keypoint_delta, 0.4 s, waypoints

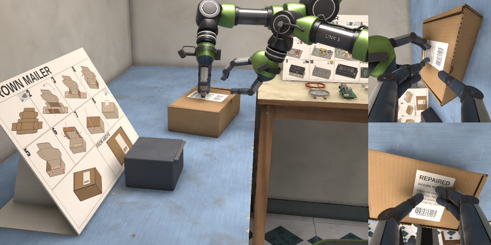R 59 356 1228, -4 100 4, 8 -3 100, 23, tips 0 -20 145, 12 19 146, -12 20 146. L 138 319 1178, -79 53 30, 49 85 -19, 31, tips 0 25 146, 12 -24 147, -12 -24 147. Base. Camera 1252, 0 35 94, 100 1 0

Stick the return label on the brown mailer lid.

R469502511499499497500499506t500499501i500501500m500500500 L491475423522536492479462509t500522500i500478500m500478500 B500500500
